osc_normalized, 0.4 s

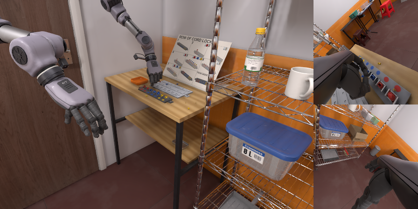R 167 -270 969, 0 0 -100, 100 0 0, 96, tips 15 -12 123, 26 105 124, 5 106 125, -16 106 122, -40 102 103. L 123 357 844, 0 0 -100, -64 77 0, 0, tips 15 -39 109, 21 -52 110, 5 -44 66, -12 -41 59, -27 -39 54. Base. Camera 524 -649 1273, -31 83 -45, 94 34 -1

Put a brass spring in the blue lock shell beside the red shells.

[0.000, 0.000, 0.000, 0.000, 0.000, 0.000, -1.00, 0.000, 0.000, 0.000, 0.000, 0.000, 0.000, 0.000, 0.000, 0.000, 0.000, 0.000, 0.000, 0.000, 0.000, 0.000, 0.000, -0.046, -0.089, 0.000, 0.000, 0.000, 1.00, 0.000, 0.000, 0.000, 0.000, 0.000, 0.000, 0.000, 0.000, 0.000, 0.000, 0.000, 0.000, 0.000, 0.000, 0.000, 0.000, 0.000, 0.000]
